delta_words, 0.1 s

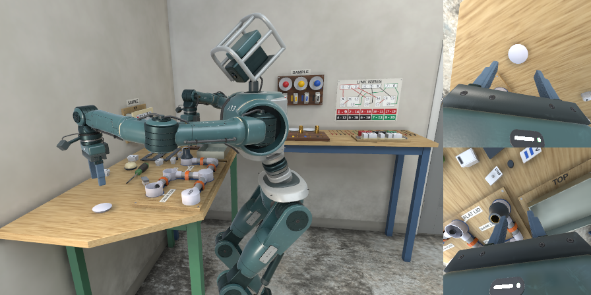R -166 295 1295, -4 100 2, 44 0 90, 42. L -422 312 812, 1 100 0, -64 1 77, 77. Base. Camera 1277, -1 26 96, 100 4 0

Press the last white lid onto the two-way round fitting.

R left 13 up 8 away 41 ccw 20 L left 2 down 34 tipaway 0 B500500500
